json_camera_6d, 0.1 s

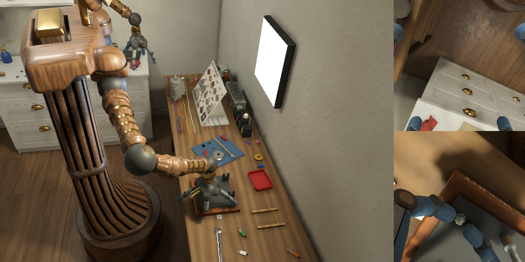R 45 363 1586, -2 77 64, 4 -64 77, 22, tips 0 -21 163, 146 0 158, 0 21 163, -146 0 158. L -395 -484 2177, -2 77 64, -17 63 -76, 195, tips 0 110 179, 110 0 179, 0 -110 179, -110 0 179. Base. Camera 2166, 2 -77 -64
{"right": {"position": [0.045, 0.363, 1.586], "rotation": [-0.999, -0.040, 0.015, 0.037, -0.640, 0.768], "gripper": 0.022, "thumb": [0.000, -0.021, 0.163], "index": [0.146, 0.000, 0.158], "middle": [0.000, 0.021, 0.163], "ring": [-0.146, 0.000, 0.158]}, "left": {"position": [-0.395, -0.484, 2.177], "rotation": [0.986, 0.124, -0.112, -0.165, 0.629, -0.760], "gripper": 0.195, "thumb": [0.000, 0.110, 0.179], "index": [0.110, 0.000, 0.179], "middle": [0.000, -0.110, 0.179], "ring": [-0.110, 0.000, 0.179]}, "base": [0.000, 0.000, 0.000]}

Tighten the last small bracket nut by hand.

{"right": {"position": [0.045, 0.362, 1.586], "rotation": [-0.999, -0.039, 0.012, 0.034, -0.640, 0.768], "gripper": 0.020, "thumb": [0.000, -0.019, 0.163], "index": [0.146, 0.000, 0.158], "middle": [0.000, 0.019, 0.163], "ring": [-0.145, 0.000, 0.158]}, "left": {"position": [-0.395, -0.484, 2.178], "rotation": [0.986, 0.124, -0.112, -0.165, 0.628, -0.760], "gripper": 0.195, "thumb": [0.000, 0.110, 0.179], "index": [0.110, 0.000, 0.179], "middle": [0.000, -0.110, 0.179], "ring": [-0.110, 0.000, 0.179]}, "base": [0.000, 0.000, 0.000]}
